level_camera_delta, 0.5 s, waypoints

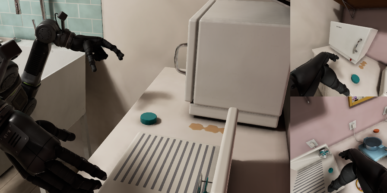R -107 324 442, 59 64 50, 55 14 -82, 96, tips 15 -12 123, 21 106 124, 4 106 125, -13 107 122, -28 104 102. L -129 353 1013, 60 65 -46, -70 15 -70, 96, tips 15 12 123, 24 -105 124, 6 -106 125, -10 -39 70, -22 -39 63. Camera 533, 0 43 90, 100 0 0

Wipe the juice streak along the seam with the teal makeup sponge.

R500502500500500500500 L500501500500500500500t500500500i500500500m500500500r500499496l501500496
